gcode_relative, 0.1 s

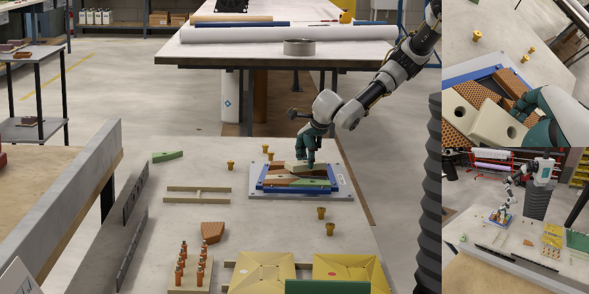R 196 -540 856, 0 0 -100, -23 -97 0, 45, tips 15 16 125, 24 76 125, 6 75 125, -10 40 64, -22 39 58. Base. Camera 1420 1152 1473, -46 -84 -27, -88 48 1

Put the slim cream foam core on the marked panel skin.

G91 G1 X-6.1 Y-5.5 Z-0.1 A-0.1 B0.2 C-4.9 S42.5
